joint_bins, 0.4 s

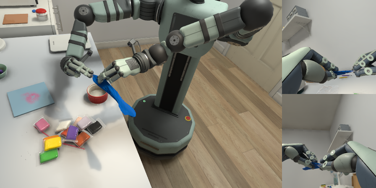R joints 84 54 55 78 -72 -20 -29, 572 -202 232, 21 98 0, 61 -13 78, 0, tips 13 34 106, 21 43 106, 7 43 108, -8 37 47. L joints 125 1 53 98 15 48 1, 588 -148 248, 50 -62 -60, -78 -3 -62, 0, tips 8 -32 105, 20 -37 104, 6 -45 106, -8 -36 47. Torso joints 610. Camera 950 95 623, -68 -21 -70, -40 91 11

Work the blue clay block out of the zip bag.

127 129 128 127 127 127 129 0 128 128 128 128 128 128 128 128 128 128 128 128 128 128 128 128 128 128 128 0 128 128 128 128 128 128 128 128 128 128 128 128 128
